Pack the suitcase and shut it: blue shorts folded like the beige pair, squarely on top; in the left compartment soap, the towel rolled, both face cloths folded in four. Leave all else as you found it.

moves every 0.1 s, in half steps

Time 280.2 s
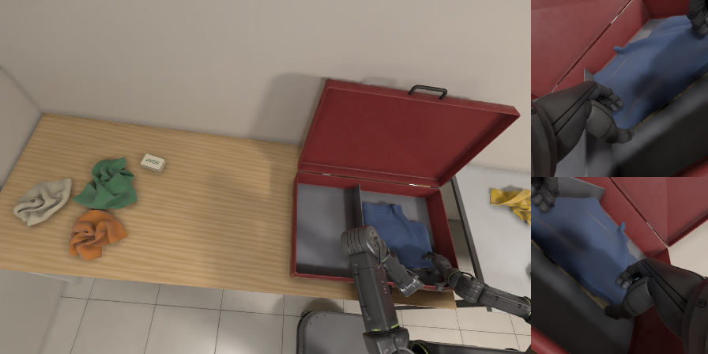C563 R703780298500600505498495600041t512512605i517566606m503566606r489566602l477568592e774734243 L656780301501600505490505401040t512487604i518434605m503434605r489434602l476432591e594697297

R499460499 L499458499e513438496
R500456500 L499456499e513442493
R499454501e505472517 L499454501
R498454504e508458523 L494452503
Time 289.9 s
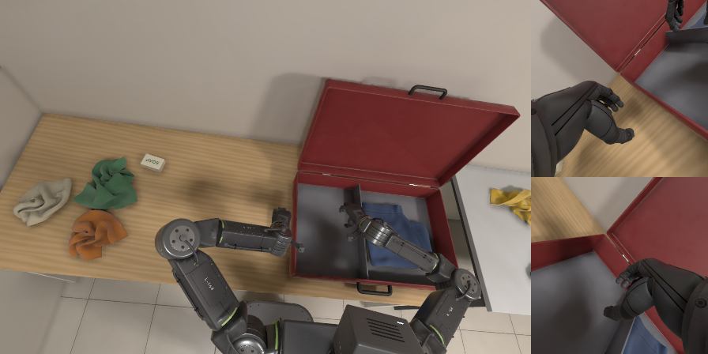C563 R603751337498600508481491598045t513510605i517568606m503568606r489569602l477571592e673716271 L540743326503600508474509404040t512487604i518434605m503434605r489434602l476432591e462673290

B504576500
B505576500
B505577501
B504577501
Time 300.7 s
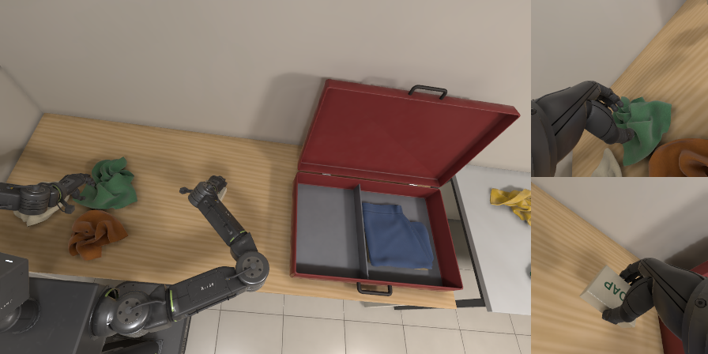C563 R480757360500600501534499594053t513506604i518571605m503572605r489572602l478571591e514705277 L368743348503600508474509404040t512487604i518434605m503434605r489434602l476432591e291673312

R607490436
R606490435t501529495i500485499l500497501
R606490435500502500500t501527495i500486499m501493499
R607490436t500525496i500487499m501494499
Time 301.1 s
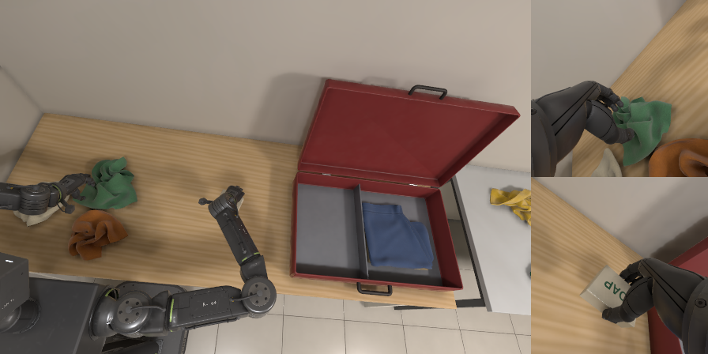C563 R497756350499600500534500594053t513507604i518572605m503572605r489571602l477570592e518703260 L368743348503600508474509404040t512487604i518434605m503434605r489434602l476432591e291673312

R606490438t499522497i500489499m501495499l500499500
R606490438499502499500t499518498i500490499m500496499r501497500
R605490436t499516499i500491500m500496500
R606490435t498515499i500492500m500497500r500498500
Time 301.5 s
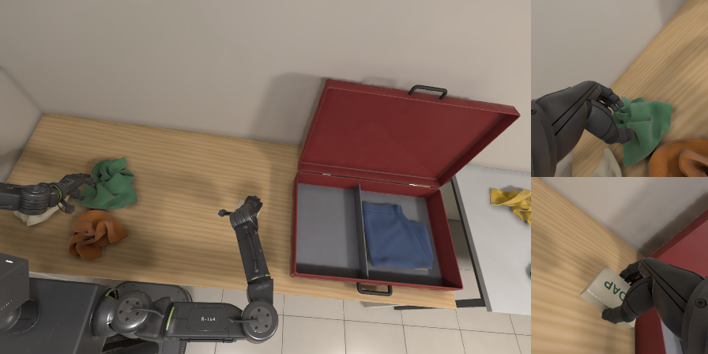C563 R514755340500600500535500594053t513506604i518572605m503572605r490571602l477571591e519701245 L368743348503600508474509404040t512487604i518434605m503434605r489434602l476432591e291673312

R606490435500502500500t499517499m500496500r500498500
R607490436t500524497i499488499m500495499r500497500
R607490436501502499500t501530495i499485499m500493499r500496500
R606490438t501532494i500484498m500492499l500498500e492498453
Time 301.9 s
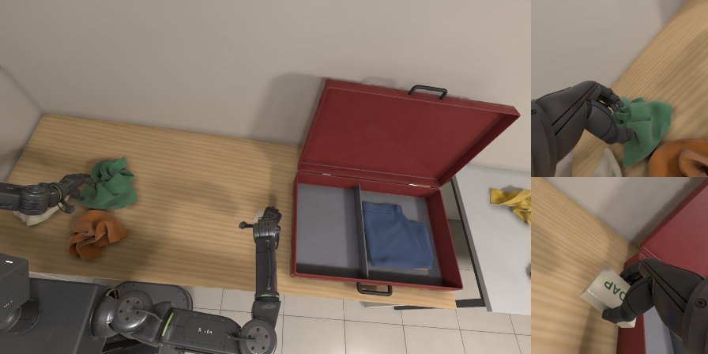C563 R532754329499600500536500593053t513506605i517572605m503572605r489571602l477571591e517699235 L368743348503600508474509404040t512487604i518434605m503434605r489434602l476432591e291673312

R604490439
R603490441499502499500t501530494i500484498
R600494443t500529494l500497501
R596496447t500528495i500485499m501493499
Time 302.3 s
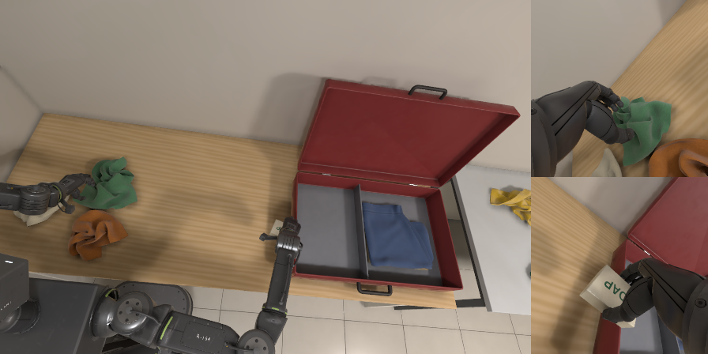C563 R549753320500600499536501593052t513507605i517572605m503572605r489571602l477570591e516699229 L368743348503600508474509404040t512487604i518434605m503434605r489434602l476432591e291673312

R591500451501498499500t500526496i500486499m501494499
R587502455501496499500t499523497i500488499r501497500l501499500
R584506458501494499500t499519498i500490500m500496500l501500500
R580508459t499517498i500491499r500498500
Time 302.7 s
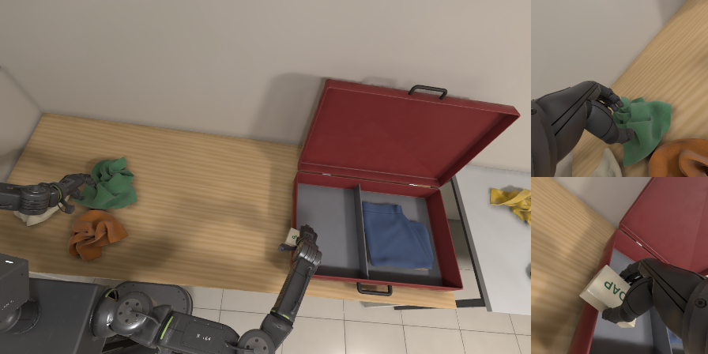C563 R563754313499600500534500594053t513506605i518572605m503572605r490572602l478571592e516699229 L368743348503600508474509404040t512487604i518434605m503434605r489434602l476432591e291673312

R575512463499494499500t499518498
R568516467499494499500t500523497i500488499m500494499r500497500
R561522471499494499500t500525496i500487499
R546530476
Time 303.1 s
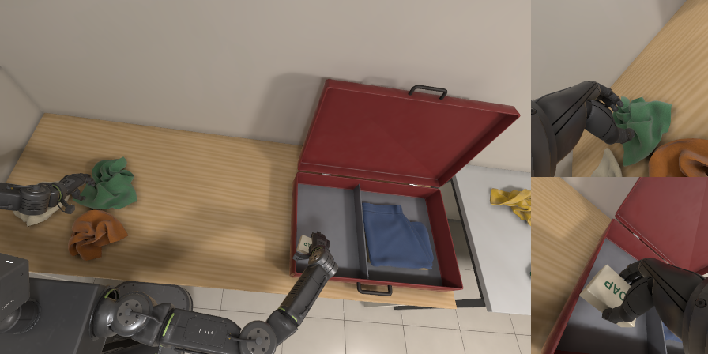C563 R574758308499600499531501595053t513507604i518572605m503572605r489572602l478571592e517701233 L368743348503600508474509404040t512487604i518434605m503434605r489434602l476432591e291673312

R535538482t500524497
R520546487501500499500
R512554489t500522497i499488499
R505560493
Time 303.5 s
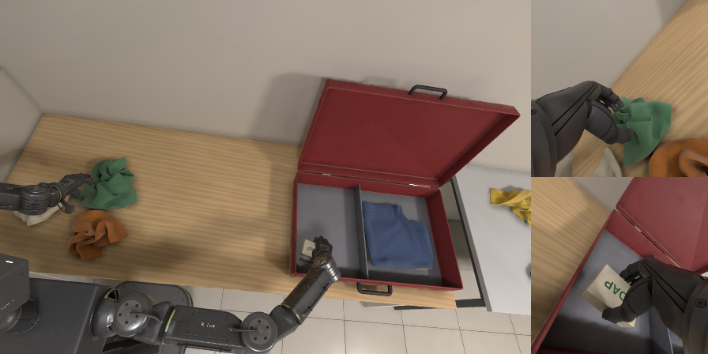C563 R578766306499600500530500595053t513507604i517572605m503572605r490572602l478571592e518702238 L368743348503600508474509404040t512487604i518434605m503434605r489434602l476432591e291673312

R500562494
R499564496
R497560497
R499542496
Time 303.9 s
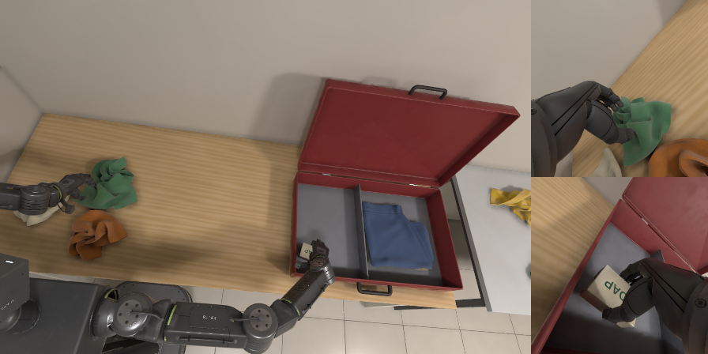C563 R578776306500600500530500595053t513507604i517572605m503572605r489572602l477571592e518704242 L368743348503600508474509404040t512487604i518434605m503434605r489434602l476432591e291673312

hold
Rt499521497l500499500
hold
hold
R497498500
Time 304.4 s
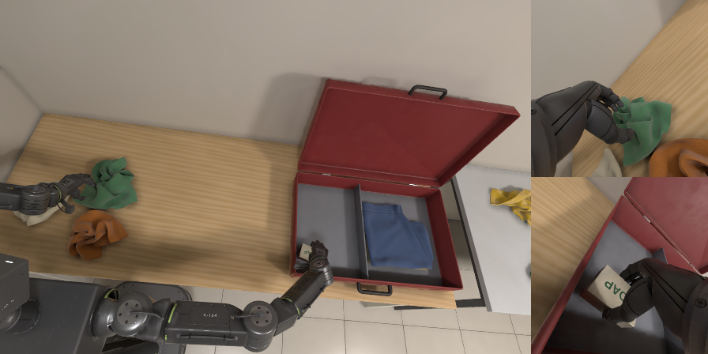C563 R578778305500600500531500595053t513506604i517572605m503572605r489572602l477571591e518704243 L368743348503600508474509404040t512487604i518434605m503434605r489434602l476432591e291673312

Rm500495499
Rl500498500
hold
hold
Re501492507 Le501502501
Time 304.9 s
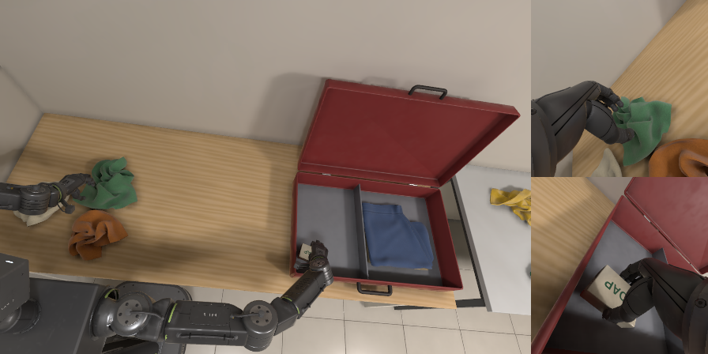C563 R578778306500600500531500595053t513506604i517572605m503572605r489572603l477571591e518704243 L368743348503600508474509404040t512487604i518434605m503434605r489434602l476432591e291673312

hold
hold
Re501492510 Le500500500
hold
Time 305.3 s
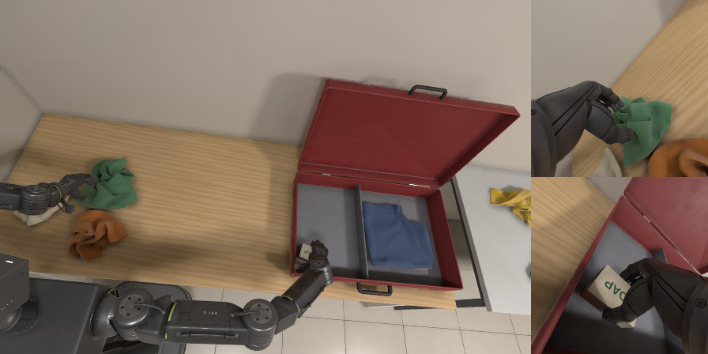C563 R578778306500600500531500595053t513506604i517572605m503572605r489572603l477571591e518703244 L368743348503600508474509404040t512487604i518434605m503434605r489434602l476432591e291673312

hold
Re501492510 Le501502501
hold
R497508497
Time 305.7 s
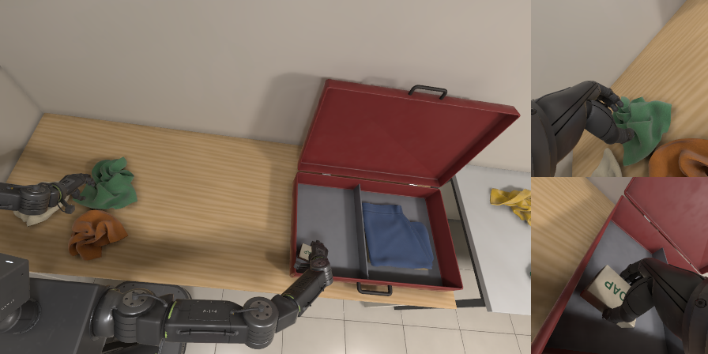C563 R578778306500600500531500595053t513506604i517572605m503572605r489572603l477571591e519702245 L368743348503600508474509404040t512487604i518434605m503434605r489434602l476432591e291673312

R496518498
R496526498
R494530497
R494532497
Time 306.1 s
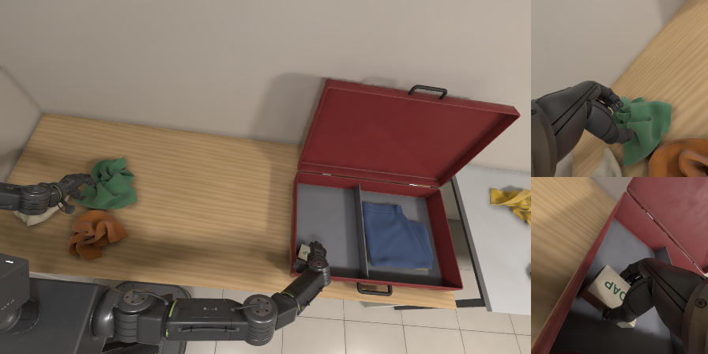C563 R578783306500600500531500595053t513506604i517572605m503572605r489572603l477571591e519703247 L368743348503600508474509404040t512487604i518434605m503434605r489434602l476432591e291673312

R496532498
R494530503
R497530500
R497522497
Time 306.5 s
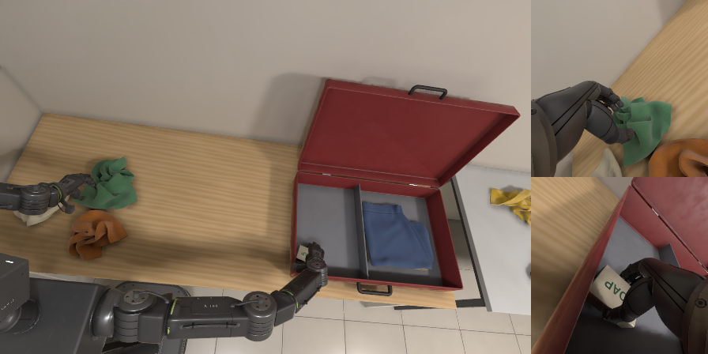C563 R578788306500600500531500595053t513506604i517572605m503572605r489572602l477571591e518706249 L368743348503600508474509404040t512487604i518434605m503434605r489434602l476432591e291673312

hold
Rt500521498i501489500l500497501
hold
hold
Rt500522497i500488499l500499500
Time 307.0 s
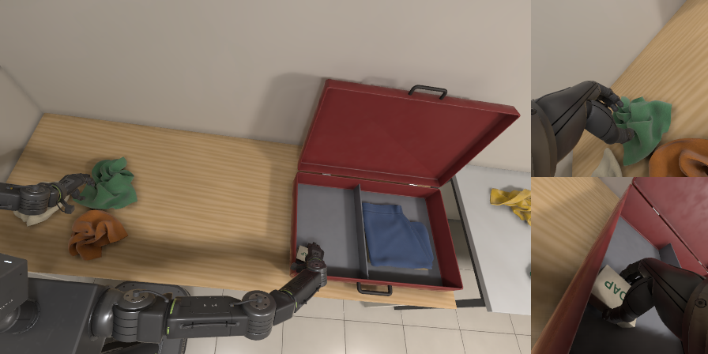C563 R578788306500600500531500595053t513506604i518572605m503572605r490572602l477571592e518707250 L368743348503600508474509404040t512487604i518434605m503434605r489434602l476432591e291673312

R497506497t500512499i500493500m500497500r500498500
Rt500501500i500499500m500499500r500499500l500499500
Rt500499500i500501500m500501500r500501500l500501500
Rt500499500i500502500m500502500r500502500l500502500
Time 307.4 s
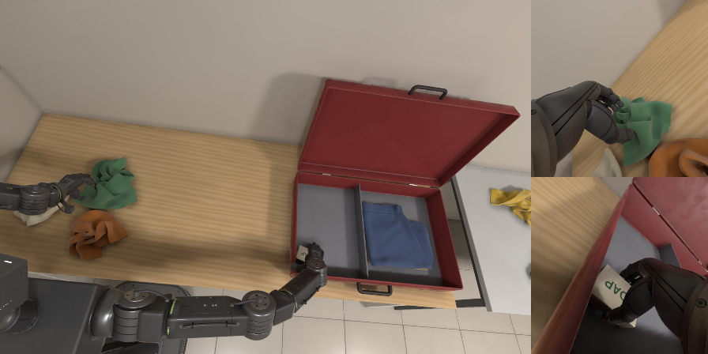C563 R578789306500600500531500595055t513505604i518573605m503572605r490572602l477571591e518708250 L368743348503600508474509404040t512487604i518434605m503434605r489434602l476432591e291673312

Rt500499500i500502500m500503500r500503500l500503500
Rt500498500i500503500m500503500r500503500
Rt500493500i500506500m500506500r500506500l500506499
Rt500494500i500505500
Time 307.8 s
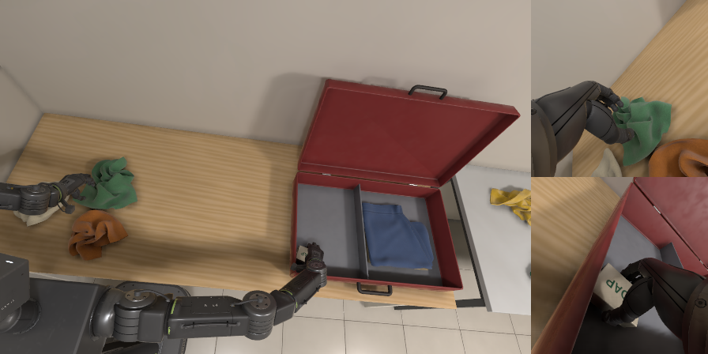C563 R578789306500600500531500595062t513502604i518577605m503576605r490576603l477575591e518708250 L368743348503600508474509404040t512487604i518434605m503434605r489434602l476432591e291673312

Rt500496500r500504500
Rl500503499
R497498497t500501500
hold
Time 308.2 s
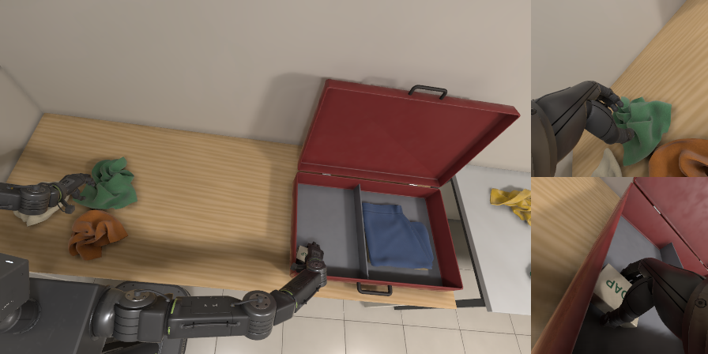C563 R578789306500600500531500595069t513498604i518580605m503580605r489580603l477581589e518708250 L368743348503600508474509404040t512487604i518434605m503434605r489434602l476432591e291673312

R497486497
R499464499
R500440497
R501424499e502448485 Le501502501
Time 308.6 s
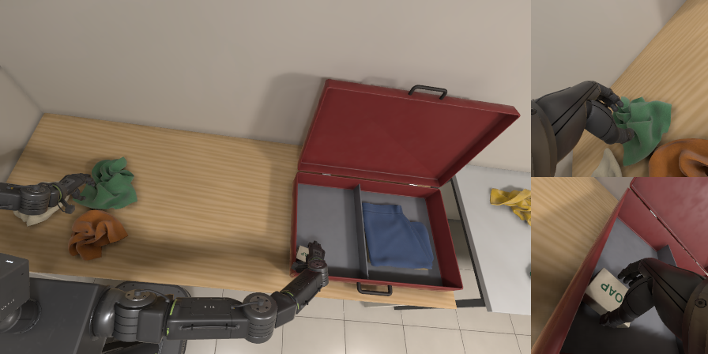C563 R578784306500600500531500595068t513499604i518580605m503580605r489580603l477581589e519705248 L368743348503600508474509404040t512487604i518434605m503434605r489434602l476432591e291673312

R500420500e501446486
R499418501e499448487
R499418501e498458480
R500418500e495466474
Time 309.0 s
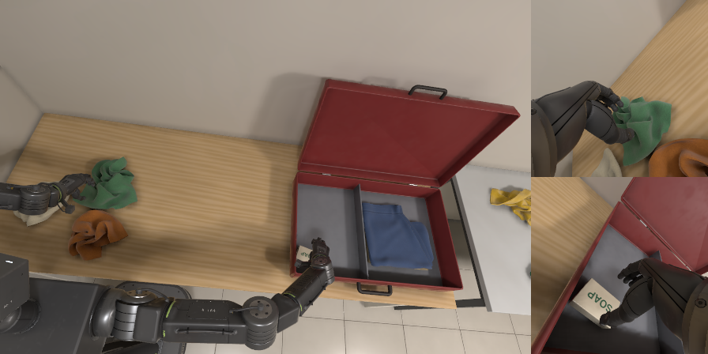C563 R578771306500600500531500595068t513499604i518580605m503580605r489580603l477581589e518696245 L368744348503600508474509404040t512487604i518434605m503434605r489434602l476432591e290674312

R500420497e497472476
R500420497
R500432497
R499454499
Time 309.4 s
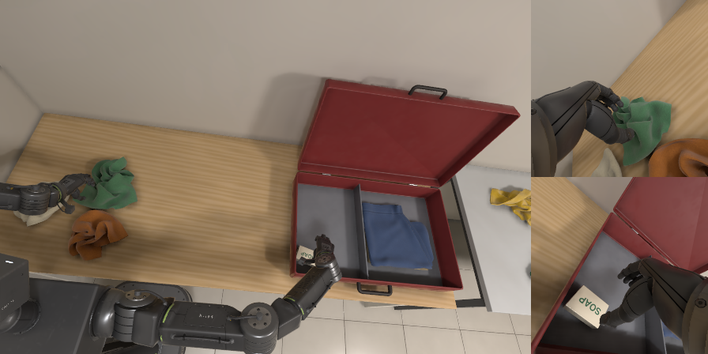C563 R578759306500600500531500595068t513499604i518580605m503580605r489580603l477581589e518691242 L368743348503600508474509404040t512487604i518434605m503434605r489434602l476432591e290674312

hold
hold
hold
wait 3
R494498500
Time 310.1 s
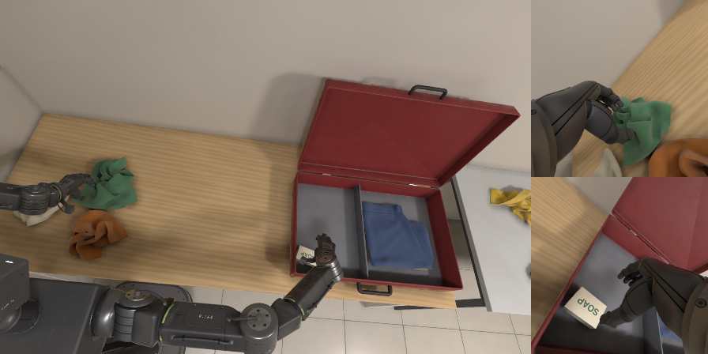C563 R578758306500600500531500595068t513499604i518580605m503580605r489580603l477581589e517690241 L368743348503600508474509404040t512487604i518434605m503434605r489434602l476432591e290674312

R493498498
hold
R496496498
hold
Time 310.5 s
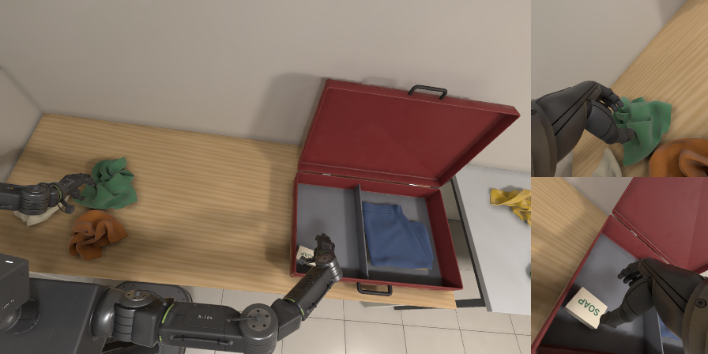C563 R578757306500600500531500595068t513499604i518580605m503580605r489580603l477581589e517689241 L368743348503600508474509404040t512487604i518434605m503434605r489434602l476432591e290674312

hold
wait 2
Re503512497
Re502520490
hold
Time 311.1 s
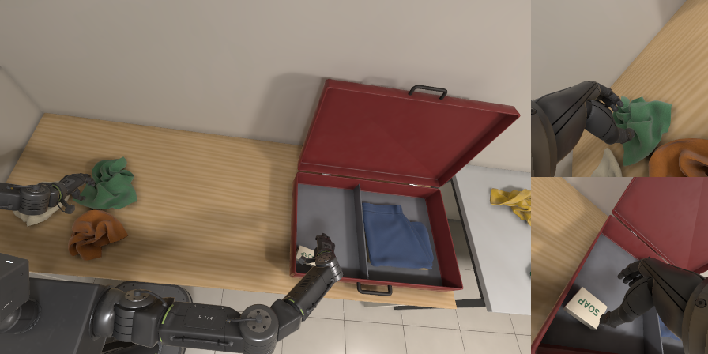C563 R578757306500600500531500595068t513499604i518580605m503580605r489580603l477581589e517690240 L368743348503600508474509404040t512487604i518434605m503434605r489434602l476432591e290674312

Re502522490
Rt500502500i500499500m500499500e502524490
R474496505500494500500t500507500i500493500m500493500r500495500l500495502
R440494512500488500500t499513500i500488500m500488500r500489500l500489502
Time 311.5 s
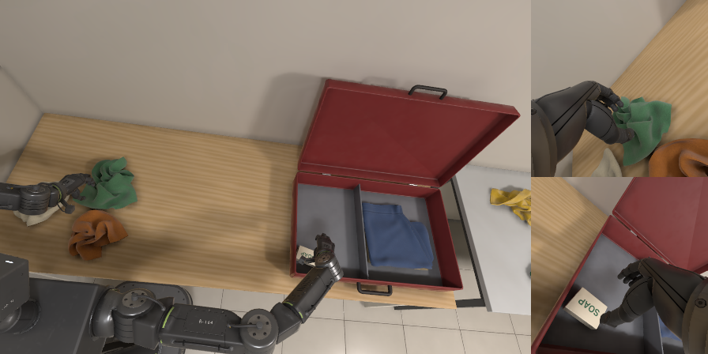C563 R577757306500600500530500595064t513501604i518578605m503578605r489579603l477580590e517693238 L368743348503600508474509404040t512487604i518434605m503434605r489434602l476432591e290674312

R409490516500482500500t499513500i500488500m500488500l500489502
R390488520500478500500t500511500i500489500m500489500r500489500l500489501
R383488521500476500500t501508500i500496500m500498500l499495500
R382488522501476501500t500499500i500498500m500499500r500498500l500498500
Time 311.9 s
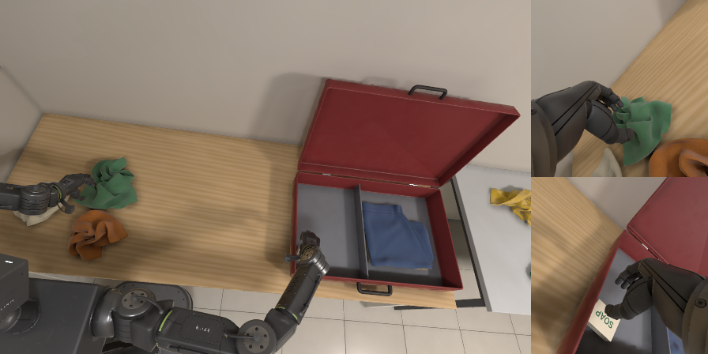C563 R562756310501600500520500598037t513515604i518564605m503565605r489566603l477567592e516688232 L368743348503600508474509404040t512487604i518434605m503434605r489434602l476432591e290674312

R380488523501476501500t500499500i500499500m501500500r500497500l500498500
R382490522500476503500t500512498i500492499m501495500
R382490522500476503500t500502500i500498500m500498500
R380492521501476501500t500508499i500496500m500498500
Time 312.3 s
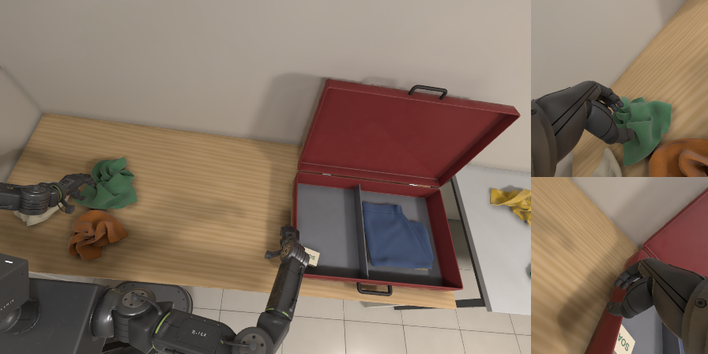C563 R543755314500600500507500600028t513521604i518560605m504563605r490563603l477565592e514683229 L368743348502600508474509404040t512487604i518434605m503434605r489434602l476432591e291673312

R379496519500472500500t500495501i500503501
R376500516500466500500i500502500
R376506513499462501500
R376508511500460503500
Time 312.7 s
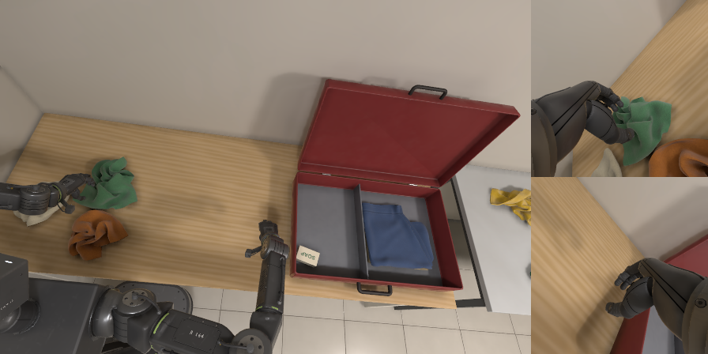C563 R524755317501600500490500599033t513517605i518562605m504563605r490563603l477565592e513681228 L368743348503600508474509404040t512487604i518434605m503434605r489434602l476432591e291673312

R375510509500460503500
R374512508501460501500
R372514509501458501500
R372514509501458501500
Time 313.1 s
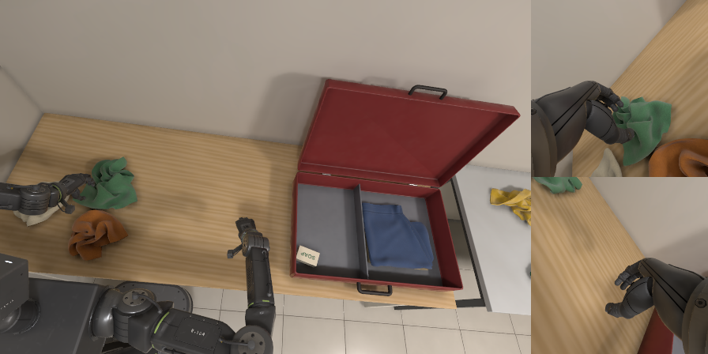C563 R504757319500600500468500595034t513516605i518563605m504563605r490563603l477565592e514682230 L368743348503600508474509404040t512487604i518434605m503434605r489434602l476432591e291673312

R372512509500458500500
R374514508499460501500
R375514506499460501500
R377514508501460501500
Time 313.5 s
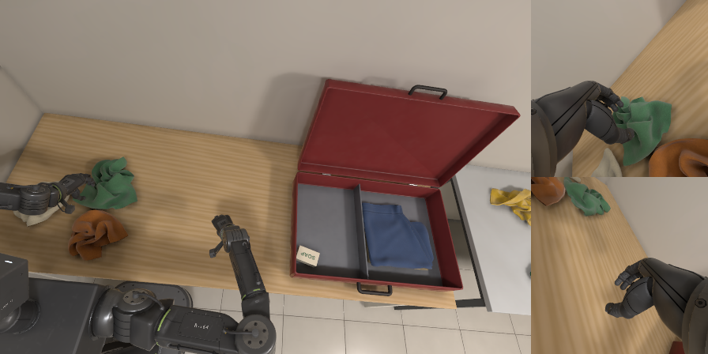C563 R484760321500600499447501585034t513516605i518563605m504563605r490563603l477565592e516686237 L368743348503600508474509404040t512487604i518434605m503434605r489434602l476432591e291673312

R377512508501460501500
R375512509501460501500
R374514508500460500500
R374514508500460500500
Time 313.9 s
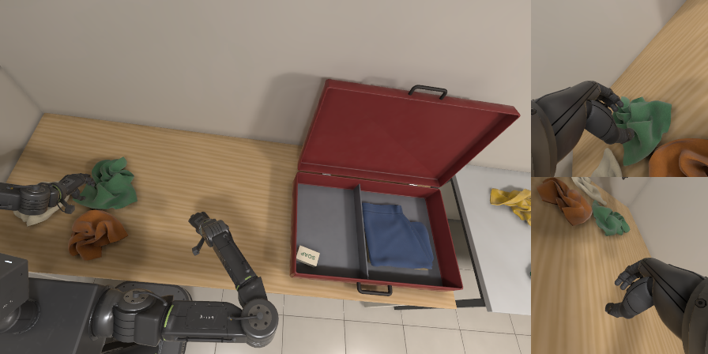C563 R464762323500600500429500571034t513516605i518563605m504563605r490563603l477565592e519698246 L368743348503600508474509404040t512487604i518434605m503434605r489434602l476432591e291673312

R377514508501460501500
R377512508501460501500
R378514506501460501500e472598597
R378516506500460500500
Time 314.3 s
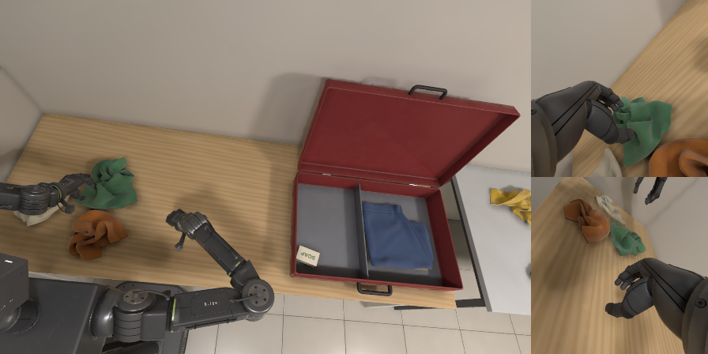C563 R444765324500600500415500553034t513516605i518563605m504563605r490563603l477565592e517714261 L368743348503600508474509404040t512487604i518434605m503434605r489434602l476432591e291673312

R381518504500464500500
R384520501500470500500
R387522498501476501500
R390524495501478501500
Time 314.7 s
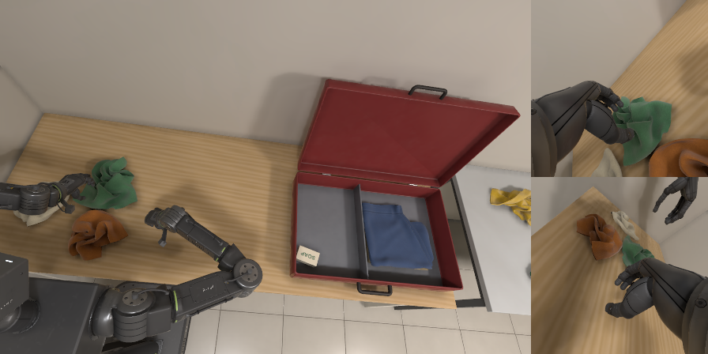C563 R426768325500600499407500537034t513516605i518563605m504563605r490563603l477565592e508728276 L368743348503600508474509404040t512487604i518434605m503434605r489434602l476432591e291673312

R391526494501480501500
R393528493501480501500
R394530494501480501500
R397530494501480499500
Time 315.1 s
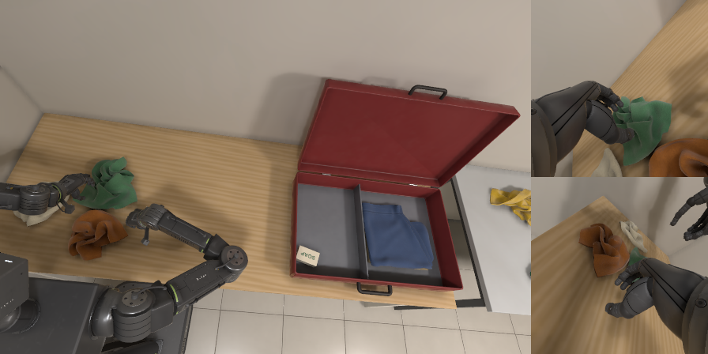C563 R408773325500600500403500526034t513516605i518563605m504563605r490563603l477565592e497738288 L368743348503600508474509404040t512487604i518434605m503434605r489434602l476432591e291673312

R403530495501480499500
R411532495501480501500
R424536494501484501500
R439540493501488501500
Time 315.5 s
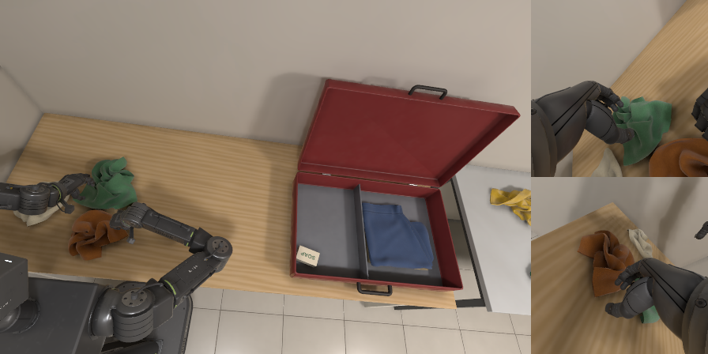C563 R393778325500600500401500515034t513516605i518563605m504563605r490563603l477565592e485745296 L368743348503600508474509404040t512487604i518434605m503434605r489434602l476432591e291673312

R454544491501490501500
R466546493
R479540495500494500500
R489524497
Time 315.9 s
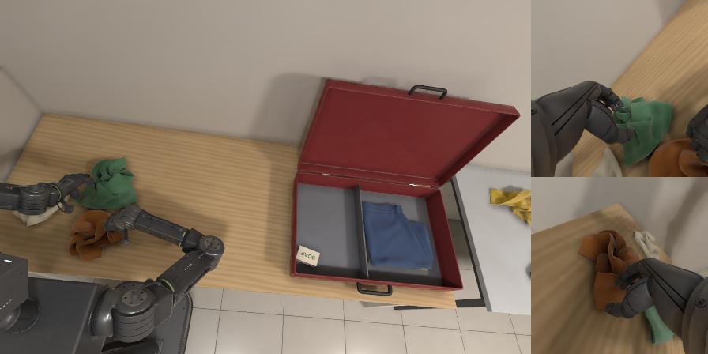C563 R387786324500600500401500510034t513516605i518563605m504563605r490563603l477565592e479749297 L368743348503600508474509404040t512487604i518434605m503434605r489434602l476432591e291673312

hold
hold
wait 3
R501500499
R504500499
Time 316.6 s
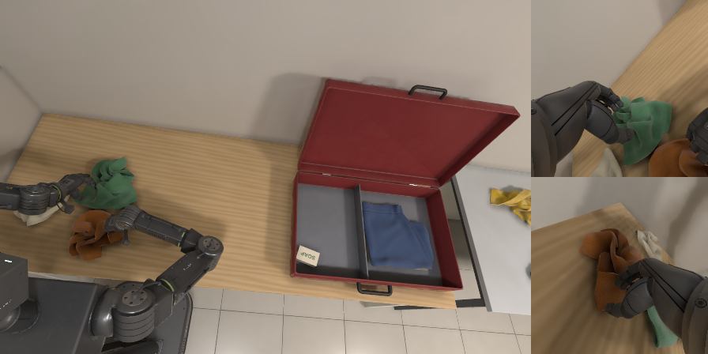C563 R386787324500600500400500509034t513516605i518563605m504563605r490563603l477565592e478749297 L368743348503600508474509404040t512487604i518434605m503434605r489434602l476432591e291674312

hold
hold
hold
R499500499
R499508499
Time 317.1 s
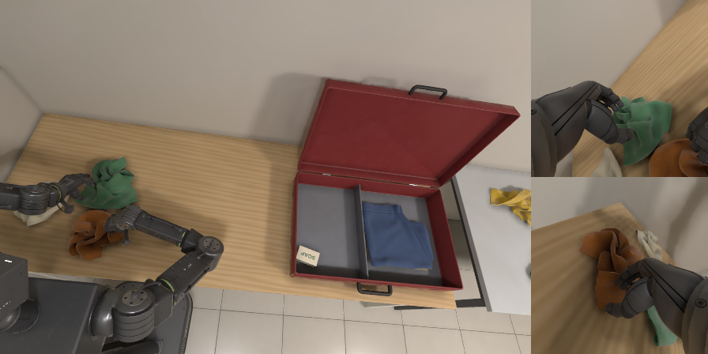C563 R386787324500600500400500509034t513516605i518563605m504563605r490563603l477565592e478749297 L368743348503600508474509404040t512487604i518434605m503434605r489434602l476432591e291674312

R499516499
R500520497
R499522496
R499522496
